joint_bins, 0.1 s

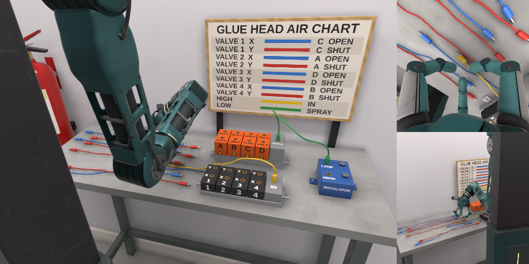R joints -8 1 108 54 -109 93, 353 152 50, 2 20 -98, 38 -91 -18, 29, tips 0 -22 137, 20 11 136, -20 11 136. Torso joints 766. Base. Camera -194 -362 534, 72 50 -48, 54 -84 -5

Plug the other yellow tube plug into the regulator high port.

120 129 123 117 131 128 62 128 128 128 128 128 128 128 128 128 128 128 128 128
